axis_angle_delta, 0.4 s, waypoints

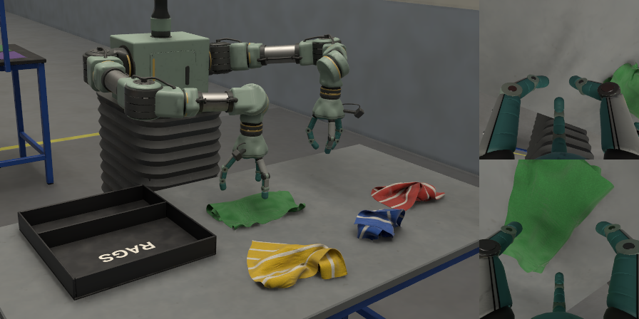R 522 -1 63, 0 0 -100, -100 0 0, 123, tips 0 -70 147, 60 34 147, -60 35 147. L 523 281 130, 0 0 -100, 87 -50 0, 38, tips 0 27 147, 23 -13 147, -23 -13 147. Base. Camera 1646 -884 655, -75 57 -34, 59 81 4

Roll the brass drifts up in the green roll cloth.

right position: 0.5 0.0 -4.4; rotation: 0.02 0.11 -0.99 3.2; gripper: 12.3; thumb: 0.0 0.0 0.0; index: 0.0 0.0 0.0; middle: 0.0 0.0 0.0
left gripper: 3.8; thumb: 0.0 0.0 0.0; index: 0.0 0.0 0.0; middle: 0.0 0.0 0.0
base: 0.0 0.0 0.0
